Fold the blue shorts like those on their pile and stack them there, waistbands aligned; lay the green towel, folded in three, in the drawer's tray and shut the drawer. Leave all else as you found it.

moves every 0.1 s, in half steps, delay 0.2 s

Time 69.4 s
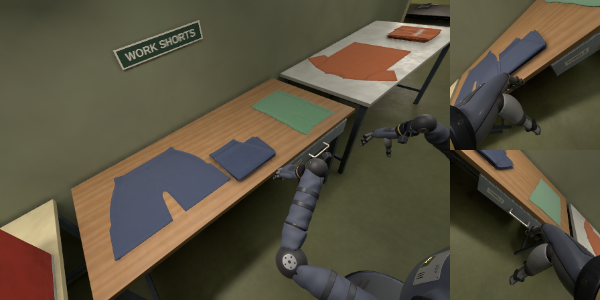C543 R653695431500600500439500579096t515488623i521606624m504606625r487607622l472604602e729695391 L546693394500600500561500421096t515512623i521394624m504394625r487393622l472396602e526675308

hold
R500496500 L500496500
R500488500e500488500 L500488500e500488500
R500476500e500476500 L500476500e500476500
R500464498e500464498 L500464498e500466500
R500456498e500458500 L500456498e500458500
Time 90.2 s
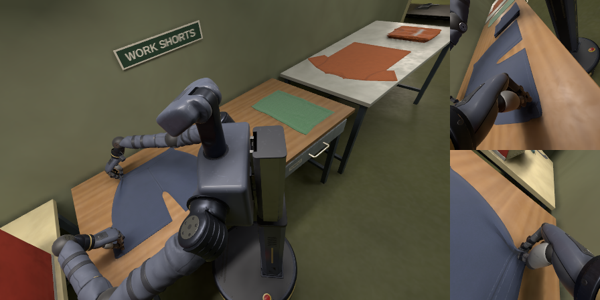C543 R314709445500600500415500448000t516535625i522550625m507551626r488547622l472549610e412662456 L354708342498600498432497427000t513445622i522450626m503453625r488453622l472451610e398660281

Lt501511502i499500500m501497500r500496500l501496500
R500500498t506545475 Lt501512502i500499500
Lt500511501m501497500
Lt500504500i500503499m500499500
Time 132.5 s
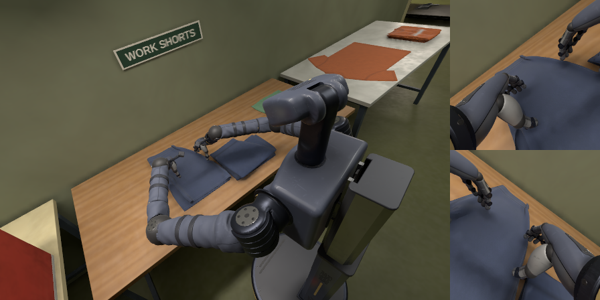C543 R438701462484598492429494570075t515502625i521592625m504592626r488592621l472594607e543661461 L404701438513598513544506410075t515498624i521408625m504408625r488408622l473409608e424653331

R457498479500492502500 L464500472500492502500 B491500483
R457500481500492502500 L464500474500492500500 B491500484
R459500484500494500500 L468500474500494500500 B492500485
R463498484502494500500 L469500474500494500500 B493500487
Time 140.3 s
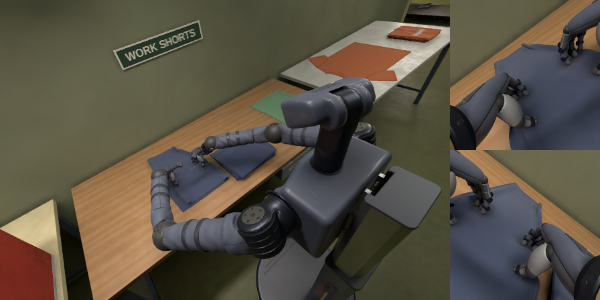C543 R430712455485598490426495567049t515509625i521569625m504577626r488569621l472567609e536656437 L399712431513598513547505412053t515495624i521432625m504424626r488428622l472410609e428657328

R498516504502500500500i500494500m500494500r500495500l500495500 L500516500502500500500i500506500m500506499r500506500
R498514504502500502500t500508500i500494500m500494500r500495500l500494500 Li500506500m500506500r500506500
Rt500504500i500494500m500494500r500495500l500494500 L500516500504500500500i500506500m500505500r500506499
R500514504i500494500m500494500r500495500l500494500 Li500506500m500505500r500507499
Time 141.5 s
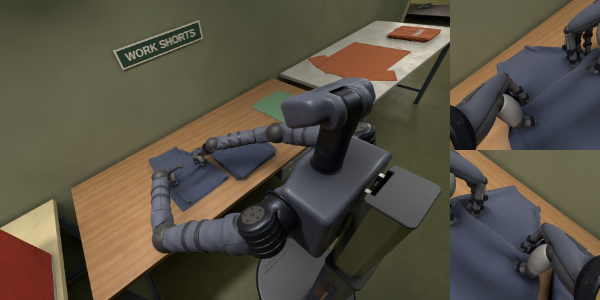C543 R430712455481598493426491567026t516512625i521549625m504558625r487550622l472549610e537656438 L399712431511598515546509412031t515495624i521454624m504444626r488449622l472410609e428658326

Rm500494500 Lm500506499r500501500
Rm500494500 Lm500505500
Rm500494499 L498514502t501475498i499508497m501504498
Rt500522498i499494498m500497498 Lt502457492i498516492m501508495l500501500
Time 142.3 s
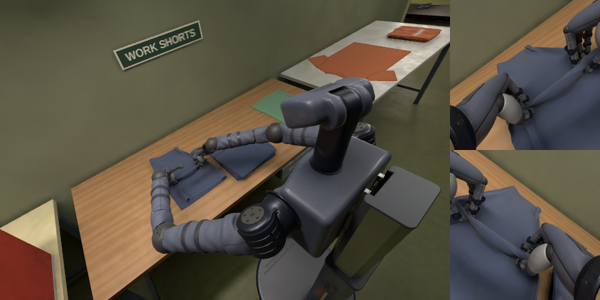C543 R430712454481598493426491567007t516525624i521545624m504548624r487547622l472549610e537657438 L399712431511598516547509412003t516477624i520460622m505456623r488453621l472411609e428658326

Rt504542479m503488494 Lt504459482
Rt504543479 Lt504459481
Lt504458481l500501500
hold
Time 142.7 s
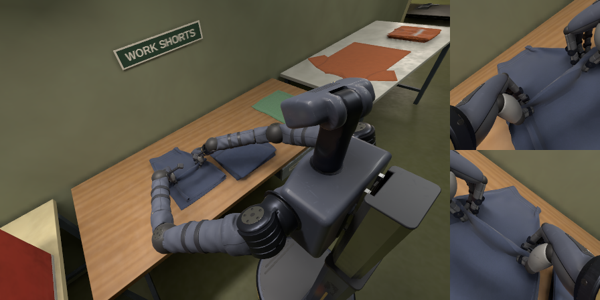C543 R430712454481598493426490567003t517529623i521547624m504547624r488547621l472549610e537657438 L399712431511598516547509412002t517475624i520458622m504456624r488453621l472413610e428658326

hold
Lm501509494l500501500
hold
hold
Ll500501500
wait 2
R500506504 L500508502
R500498504e502490506 L500498502l500501500
R500488504t504543479e501480512 L498488502
R500476504t504543478e501476512 L498478500
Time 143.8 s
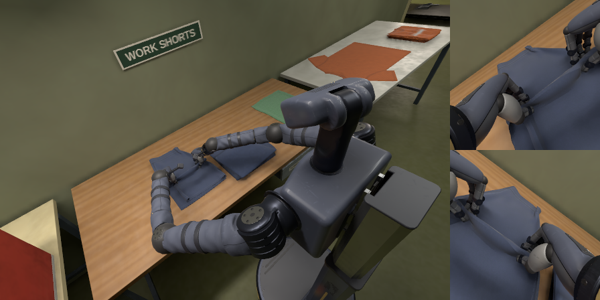C543 R430712454481598493426491567003t517529624i521547625m503547625r487547621l472549610e537657438 L399712431511598516546509412002t517474624i520457623m504456624r488453621l472416610e428658326

R502466502 L500466500
R502458500t504543478 L502458500
R502452500 L502452500
R500448500 L500448500
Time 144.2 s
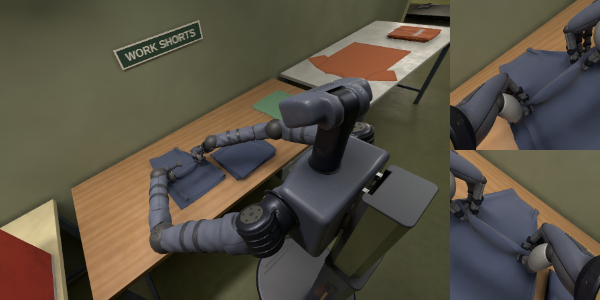C543 R430708455481598493426491567003t517530624i521548625m503547625r487547621l472549610e538652440 L399707431511598516546509412001t517472624i520456623m504456624r488453622l472417610e427656325

R500448500 L500448500
R502452500 L500452500
R500468500 L502468500
R500488500
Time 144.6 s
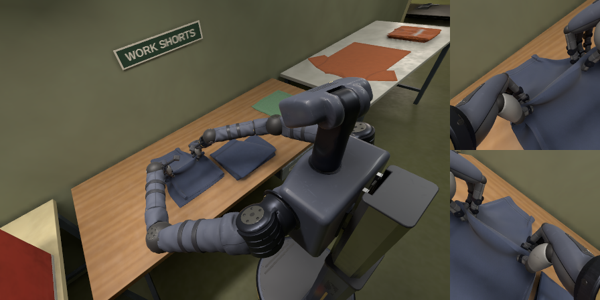C543 R430697455481598493426491567003t517530624i521548625m503547625r487547621l472549610e538648442 L399697431511598516546509412001t517472624i520456623m504456624r488453622l472417610e426652324

hold
hold
hold
hold
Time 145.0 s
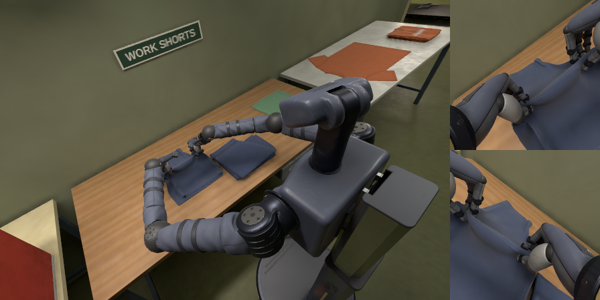C543 R430693455481598493426491567003t517530624i521548625m503547625r487547621l472549610e538646443 L399693431511598516546509412001t517472624i520456623m504456624r488453622l472417610e426651324

R502486498 L500486500
R502472500 L500472500
R500462500e500474506 L500462500
R500460498 L502460498
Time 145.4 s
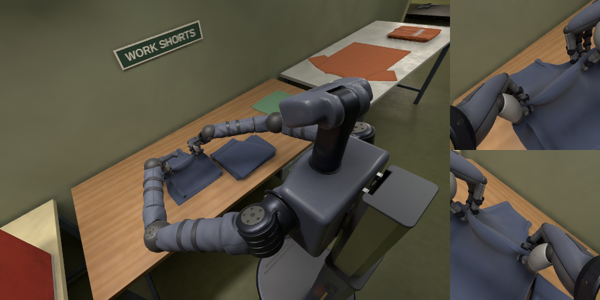C543 R430691455481598493426491567003t517530624i521548625m503547625r487547621l472549610e538646443 L399691431511598516546509412001t517472624i520456623m504456624r488453622l472417610e426651324

R502456500 L500456498
R502454500 L500452500
R502450500 L502450500
R500448500 L502448500
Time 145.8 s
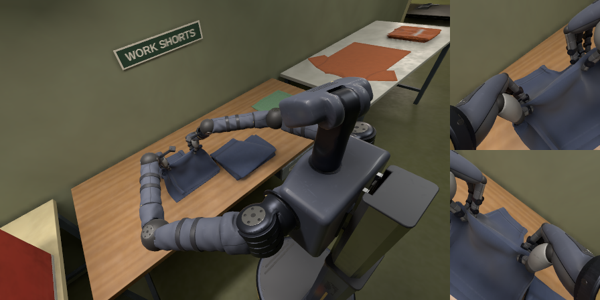C543 R430683455481598493426491567003t517530624i521548625m503547625r487547621l472549610e538641444 L399683431511598516547509412001t517472624i520456623m504456624r488453622l472417610e425647324

R500446500 L500446498e494470504
R500444500 L500442500
R502442498 L500442500
R502440500 L502442500
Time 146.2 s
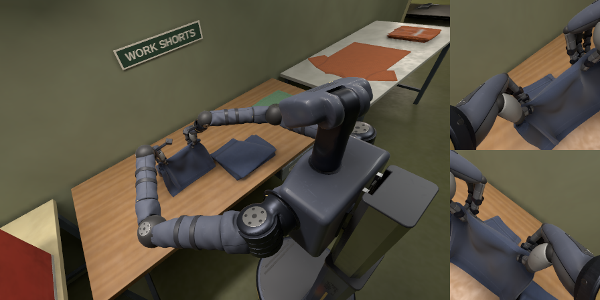C543 R430672455481598493426491567002t517530624i521548625m503547625r487547621l472549610e538636445 L399672431511598516546509412001t517472624i520456623m504456624r488453622l472417610e424643325

R500440500e494462498 L502440500
R500440500 L500440500
R502438500 L500438500
R504438500 L504438500
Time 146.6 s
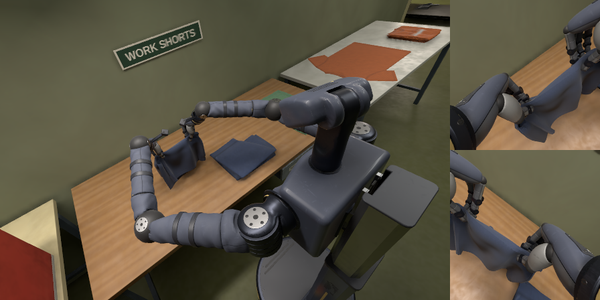C543 R430659455481598493426491567002t517530624i521548625m503547625r487547621l472549610e537629445 L399659431511598516546509412001t517472624i520456623m504456624r488453622l472417610e423637327

R508436504 L508434504
R511434509 L512434507
R515446513 L515446511
R519460513 L517460513
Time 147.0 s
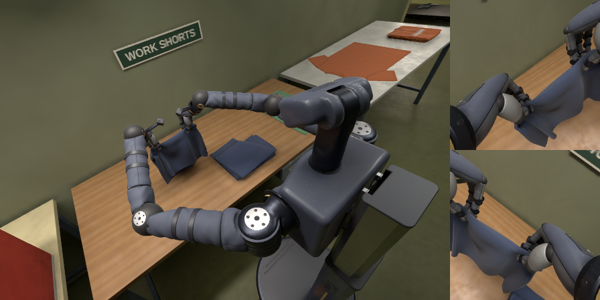C543 R431646455481598493426491567002t517530624i521548625m503547625r487547621l472549610e537623444 L400646432511598516547509412001t517472624i520456623m504456624r488453622l472417610e423632330

R523474515 L521474517
R527482520 L527484520
R532490526e531494524 L533490524
R536494528 L536492528
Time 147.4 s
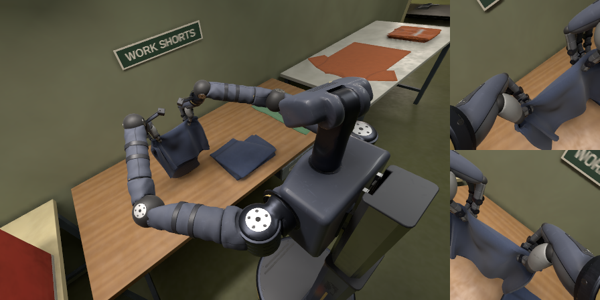C543 R435639459481598493426491567002t517530624i521548625m503547625r487547621l472549610e539618445 L404639435511598516547509412001t517472624i520456623m504456624r488453622l472417610e424627334

R538494530 L538492528
R538496528 L538494528
R536496528 L536496528
R533496524 L533498524e507492518
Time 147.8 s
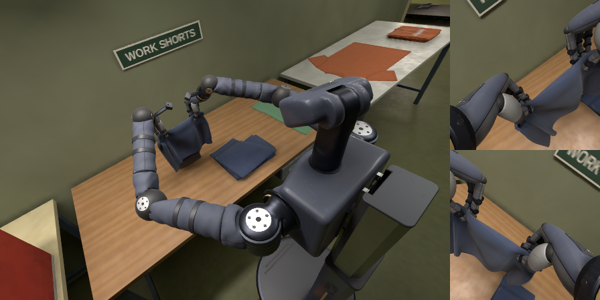C543 R442637465481598493427491567002t517530624i521548625m503547625r487547621l472549610e546618451 L411637441511598516546509412001t517472624i520456623m504456624r488453622l472417610e426626338

R521498515 L521498513e504492508
L508498504
hold
hold
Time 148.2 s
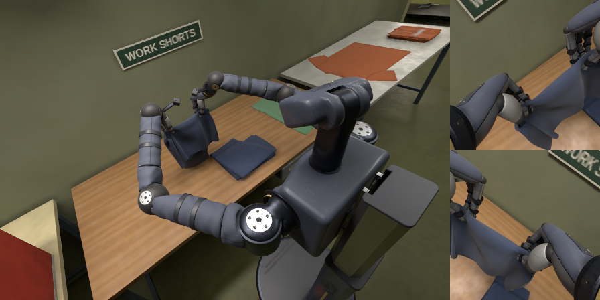C543 R448637469481598493426491567002t517530624i521548625m503547625r487547621l472549610e551619454 L417637445511598516546509412001t517472624i520456623m504456624r488453622l472417610e427625342

hold
hold
hold
hold
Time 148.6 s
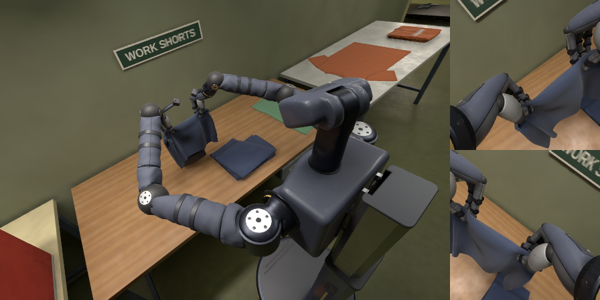C543 R448637469481598493426491567002t517530624i521548625m503547625r487547621l472549610e551620454 L417637445511598516546509412001t517472624i520456623m504456624r488453622l472417610e427625342

hold
hold
hold
hold
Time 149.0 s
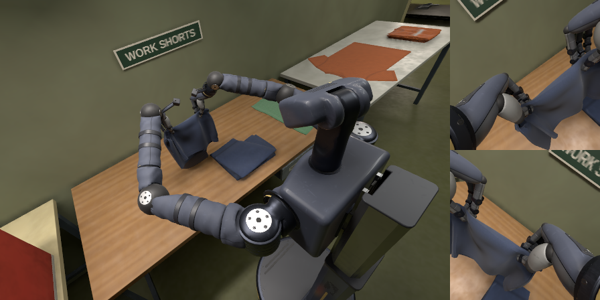C543 R448637469481598493426491567002t517530624i521548625m503547625r487547621l472549610e551619454 L417637445511598516546509412001t517472624i520456623m504456624r488453622l472417610e427625342

hold
hold
hold
hold
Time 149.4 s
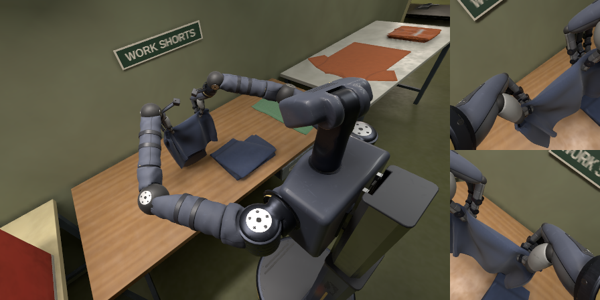C543 R448637469481598493426491567002t517530624i521548625m503547625r487547621l472549610e551619454 L417637445511598516546509412001t517472624i520456623m504456624r488453622l472417610e427625342

hold
hold
hold
hold
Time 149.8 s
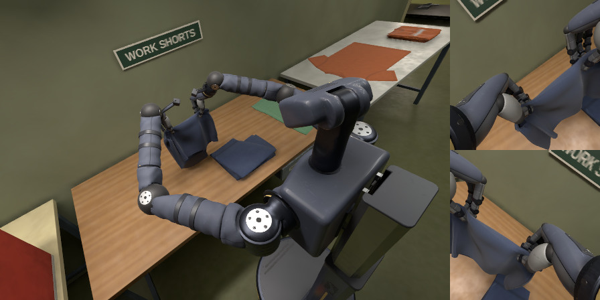C543 R448637469481598493426491567002t517530624i521548625m503547625r487547621l472549610e551619454 L417637445511598516546509412001t517472624i520456623m504456624r488453622l472417610e427625342

hold
hold
hold
hold
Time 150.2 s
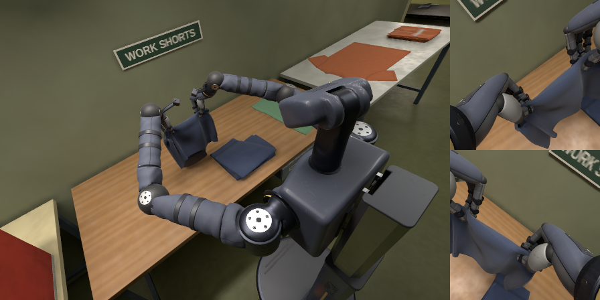C543 R448637469481598493426491567002t517530624i521548625m503547625r487547621l472549610e551619454 L417637445511598516546509412001t517472624i520456623m504456624r488453622l472417610e427625342

hold
hold
hold
hold
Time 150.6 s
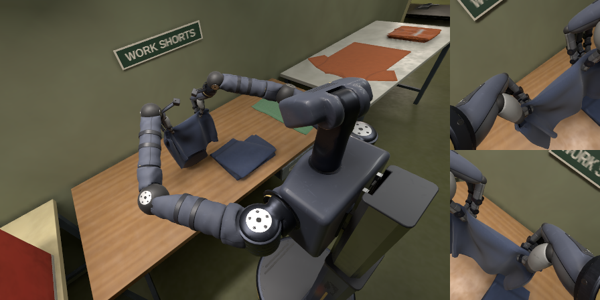C543 R448637469481598493426491567002t517530624i521548625m503547625r487547621l472549610e551619454 L417637445511598516546509412001t517472624i520456623m504456624r488453622l472417610e427625342

hold
hold
hold
hold
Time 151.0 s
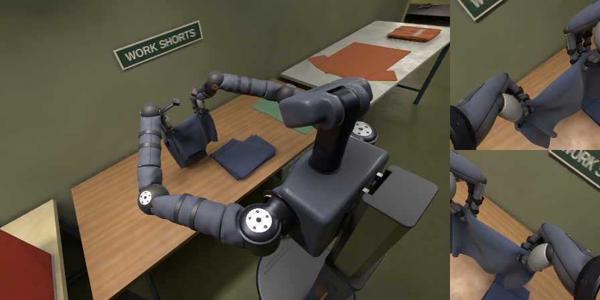C543 R448637469481598493426491567002t517530624i521548625m503547625r487547621l472549610e551619454 L417637445511598516546509412001t517472624i520456623m504456624r488453622l472417610e427625342

hold
hold
hold
hold
